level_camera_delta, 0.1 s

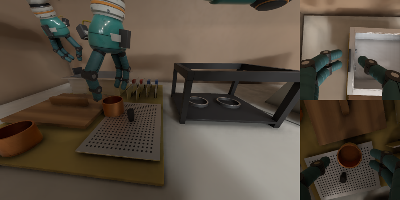R -103 85 250, -16 99 5, 31 0 95, 72, tips 0 -45 145, 12 44 147, -12 44 147. L -349 22 500, 4 91 42, 99 0 -11, 28, tips 0 23 145, 12 -22 146, -12 -22 146. Base. Camera 176, 0 43 90, 100 0 0

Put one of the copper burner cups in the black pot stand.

R500506499500501500501t500500500i500500500m500500500 L500500500500500500501t500500500i500500500m500500500
